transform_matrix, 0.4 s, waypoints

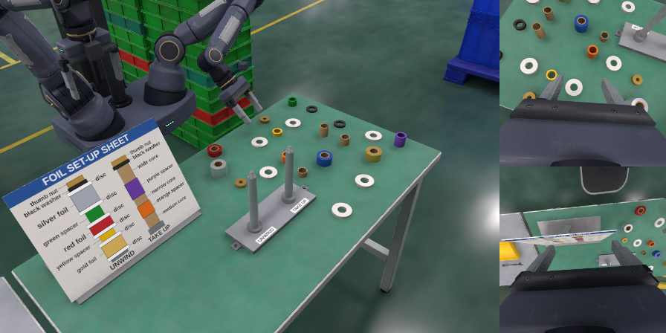R 372 -245 1215, 0 0 -100, 0 100 0, 110. L 450 210 934, 63 18 -76, 27 -96 0, 74. Base. Camera 1282 -653 1699, -54 55 -64, 73 68 -4
right matrix: -1.000 0.002 0.000 0.372 0.002 1.000 0.000 -0.245 0.000 0.000 -1.000 1.215; gripper: 0.110
left matrix: 0.727 0.271 0.631 0.450 0.206 -0.963 0.176 0.210 0.655 0.002 -0.755 0.934; gripper: 0.074
base: 0.000 0.000 0.000

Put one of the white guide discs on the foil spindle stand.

right matrix: -1.000 0.002 -0.001 0.372 0.002 1.000 0.002 -0.246 0.001 0.002 -1.000 1.215
left matrix: 0.628 0.458 0.629 0.434 0.326 -0.889 0.321 0.222 0.706 0.003 -0.708 0.848
